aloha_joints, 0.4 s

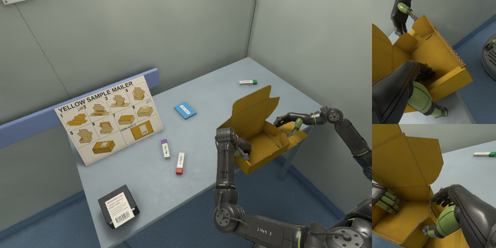R joints 15 21 -1 106 63 -68 30, 499 -134 845, -1 82 -57, 100 2 0, 61, tips 15 9 125, 21 84 126, 4 85 125, -12 86 121, -28 88 109. L joints 53 28 -46 82 79 -85 -51, 504 111 801, 0 8 -100, -2 100 8, 82, tips 15 3 124, 21 -94 126, 4 -94 125, -13 -91 122, -28 -92 108. Torso joints 340. Base. Camera 123 568 1687, 59 -30 -75, -50 -87 -5
[0.925, 0.486, -0.808, 1.425, 1.374, -1.489, -0.883, 0.86, 0.015, 0.003, 0.124, 0.021, -0.094, 0.126, 0.004, -0.094, 0.125, -0.013, -0.091, 0.122, -0.028, -0.092, 0.108, 0.257, 0.369, -0.024, 1.852, 1.092, -1.189, 0.520, 0.64, 0.015, 0.009, 0.125, 0.021, 0.084, 0.126, 0.004, 0.085, 0.125, -0.012, 0.086, 0.121, -0.028, 0.088, 0.109, 0.340, 0.000, 0.000, 0.000]

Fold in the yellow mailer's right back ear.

[0.919, 0.481, -0.824, 1.417, 1.355, -1.485, -0.883, 0.86, 0.015, 0.002, 0.125, 0.021, -0.096, 0.125, 0.004, -0.095, 0.125, -0.013, -0.091, 0.122, -0.028, -0.092, 0.108, 0.264, 0.299, -0.110, 1.879, 0.968, -1.160, 0.588, 0.94, 0.015, -0.007, 0.124, 0.021, 0.100, 0.125, 0.004, 0.098, 0.125, -0.012, 0.098, 0.121, -0.028, 0.099, 0.105, 0.340, 0.000, 0.000, 0.000]
